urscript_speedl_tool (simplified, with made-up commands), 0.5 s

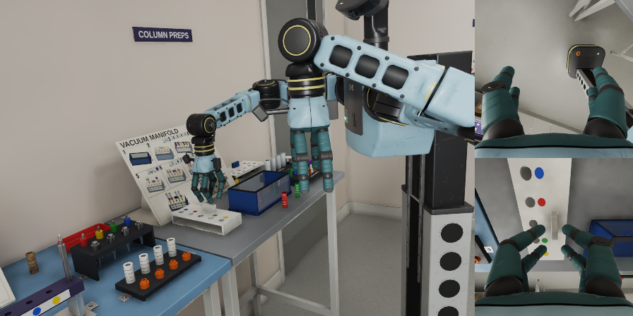R -118 366 1059, 0 100 0, 58 0 82, 23, tips 19 -20 131, 19 20 131, -19 20 131, -19 -20 131. L 110 185 610, 0 100 0, 6 0 100, 112, tips 19 66 131, 19 -66 131, -19 -66 131, -19 66 131. Base. Camera 451, -2 23 97, 100 9 0

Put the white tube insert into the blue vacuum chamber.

right: speedl(in_tool([0.019, 0.001, 0.022, 0.01, 0.00, 0.00]), a=5)
right: rq_move(201)
right: set_thumb([0.000, 0.000, 0.000])
right: set_index([0.000, 0.000, 0.000])
right: set_middle([0.000, 0.000, 0.000])
right: set_ring([0.000, 0.000, 0.000])
left: speedl(in_tool([-0.001, 0.000, 0.000, 0.00, 0.00, 0.00]), a=5)
left: rq_move(0)
left: set_thumb([0.000, 0.000, 0.000])
left: set_index([0.000, 0.000, 0.000])
left: set_middle([0.000, 0.000, 0.000])
left: set_ring([0.000, 0.000, 0.000])
set_base([0.000, 0.000, 0.000])
